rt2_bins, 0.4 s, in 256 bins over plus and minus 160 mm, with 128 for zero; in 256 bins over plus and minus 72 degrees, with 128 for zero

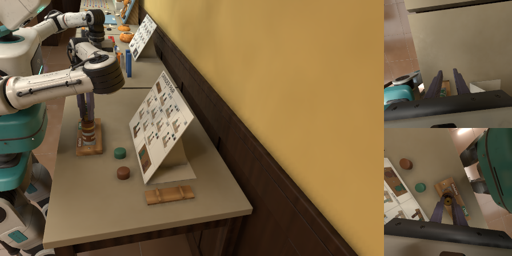R 283 -3 144, 0 0 -100, -82 57 0, 23. L 340 299 183, 0 0 -100, 100 2 0, 34. Base. Camera 320 -1003 693, 31 80 -51, 95 -30 11

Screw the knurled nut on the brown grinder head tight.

0 128 128 128 128 128 84 222 128 128 128 128 128 128 188 128 128 128
